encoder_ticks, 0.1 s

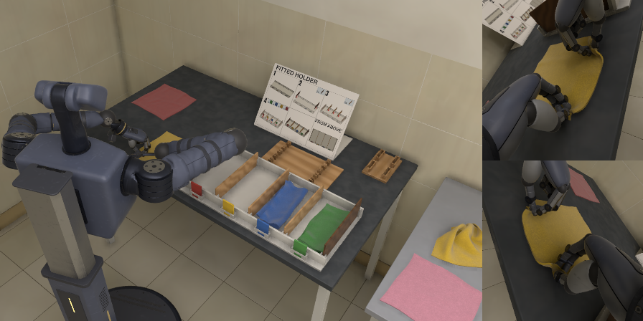R joints 84 31 -118 113 -155 57 -88, 493 -47 4, 7 2 -100, 94 33 7, 1, tips 16 40 122, 23 55 124, 6 56 123, -10 43 56, -22 41 51. L joints 63 40 -83 90 84 -40 -21, 551 89 4, 3 -6 -100, -43 90 -7, 0, tips 15 -44 121, 23 -52 123, 6 -52 122, -10 -43 56, -22 -42 51. Torso joints 680. Base. Camera -836 -724 1336, 73 19 -66, 28 -96 2
3002,2396,711,3335,284,2698,1051,1,16,40,122,23,55,124,6,56,123,-10,43,56,-22,41,51,2768,2508,1101,3075,2999,1592,1804,0,15,-44,121,23,-52,123,6,-52,122,-10,-43,56,-22,-42,51,680,0,0,2048

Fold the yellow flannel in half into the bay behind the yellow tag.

2998,2393,710,3325,282,2694,1050,0,17,52,117,22,51,122,6,52,121,-11,44,56,-21,42,52,2766,2503,1101,3066,3003,1593,1797,0,17,-55,118,22,-46,122,6,-48,121,-10,-43,57,-22,-42,51,679,0,0,2048
